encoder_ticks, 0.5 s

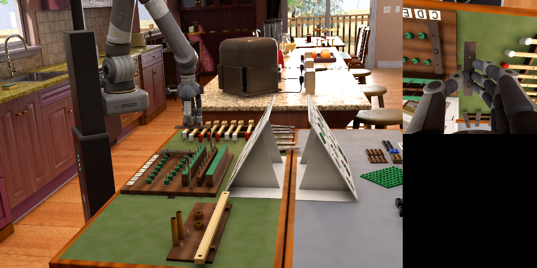R joints 73 11 31 143 -20 32 -93, 297 -214 140, 1 0 -100, 58 81 0, 4, tips 0 -13 175, 30 13 178, 0 13 177, -30 13 177. Torso joints 788. Base. Camera -429 -1982 627, 38 88 -27, 91 -41 -6
2873,2174,2406,3679,1816,2408,990,4,0,-13,175,30,13,178,0,13,177,-30,13,177,788,0,0,2048

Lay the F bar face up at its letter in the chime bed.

3042,2188,2329,3670,1824,2399,750,0,0,-3,170,30,7,176,0,8,176,-30,8,175,788,0,0,2048
